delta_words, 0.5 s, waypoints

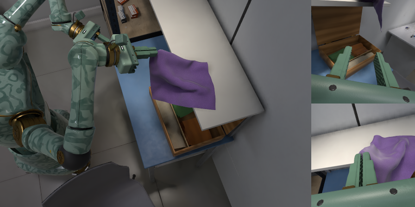R -10 661 457, 87 38 32, 35 0 -94, 2. L -177 810 570, 86 21 -47, -48 0 -88, 40. Base. Camera 1144, 0 92 40, 100 0 0

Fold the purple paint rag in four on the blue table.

R left 2 up 5 away 10 ccw 1 close 1 L right 0 tipaway 0 B500500500
